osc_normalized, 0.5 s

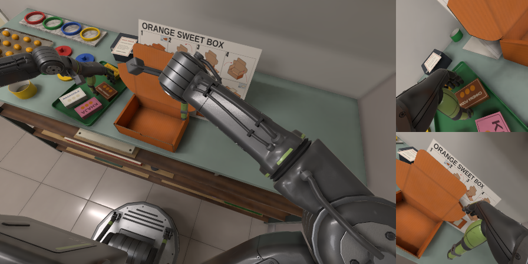R 497 -164 1088, 1 1 -100, 100 -1 1, 96, tips 15 -13 123, 21 105 124, 4 107 125, -12 107 122, -28 101 104. L 589 234 890, 0 0 -100, -93 37 0, 67, tips 15 -5 125, 21 -88 126, 4 -88 125, -12 -89 121, -28 -90 109. Base. Camera 184 -249 1510, 46 7 -89, 28 -96 6

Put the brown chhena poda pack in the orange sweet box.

[-0.001, -0.002, 0.000, 0.000, 0.000, 0.000, -1.00, 0.000, 0.000, 0.000, 0.000, 0.000, 0.000, 0.000, 0.000, 0.000, 0.000, 0.000, 0.000, 0.000, 0.000, 0.000, 0.002, -0.002, -0.037, 0.000, 0.000, 0.000, -0.36, 0.000, -0.019, 0.000, 0.001, 0.019, 0.000, -0.006, 0.020, 0.000, 0.000, 0.018, 0.000, 0.000, 0.019, 0.003, 0.000, 0.000, 0.000]
